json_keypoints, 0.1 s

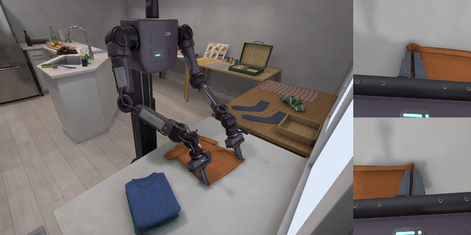R 621 -164 17, 54 -4 -84, -8 -100 0, 3. L 652 108 17, 53 -5 -85, -8 -100 1, 4. Base. Camera 901 -661 691, -60 62 -51, 71 71 2
{"right": {"points": [556.3, -159.0, 118.7, 621.5, -152.4, 17.5, 619.7, -175.5, 17.4]}, "left": {"points": [588.6, 113.5, 119.3, 650.9, 95.9, 17.5, 652.8, 119.7, 17.4]}, "base": [0.0, 0.0, 0.000]}

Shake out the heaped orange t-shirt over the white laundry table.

{"right": {"points": [551.1, -155.3, 136.7, 616.8, -150.2, 36.0, 615.3, -170.2, 36.0]}, "left": {"points": [581.4, 116.4, 136.7, 645.6, 101.3, 36.0, 647.1, 121.3, 35.9]}, "base": [-0.1, 0.0, 0.000]}
